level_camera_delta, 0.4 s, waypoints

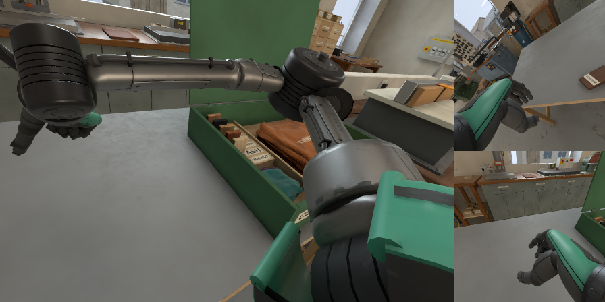R -272 228 294, -59 81 -2, -2 1 100, 38, tips 15 10 125, 15 83 125, 6 43 74, -10 41 66, -22 39 60. L -507 242 -324, -12 99 6, 85 13 -51, 35, tips 15 -22 124, 21 -72 125, 4 -71 125, -13 -72 122, -28 -74 109. Base. Head -52 26. Camera 1214, 11 56 82, 98 -19 0

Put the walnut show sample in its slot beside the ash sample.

R440511424500475500501t500500500i500500500m500500500r500500499l500500500 L500500500500500500501t500500500i500500500m500501500r500500500l500500500 B500500500
